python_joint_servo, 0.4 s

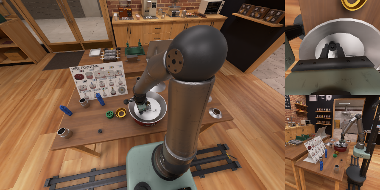R joints -2 13 16 137 -7 31 -77, 356 97 98, -1 0 -100, 98 18 -1, 25. Torso joints 443. Base. Camera 8 138 709, 63 -10 -77, -16 -99 0
arm.servo_j([-0.037, 0.234, 0.279, 2.397, -0.123, 0.534, -1.336])
arm.gripper.move(0.025)
torso.move(0.443)
base.move(0.000, 0.000, 0.000)

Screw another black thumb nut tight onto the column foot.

arm.servo_j([-0.201, 0.229, 0.103, 2.393, -0.049, 0.534, -0.512])
arm.gripper.move(0.000)
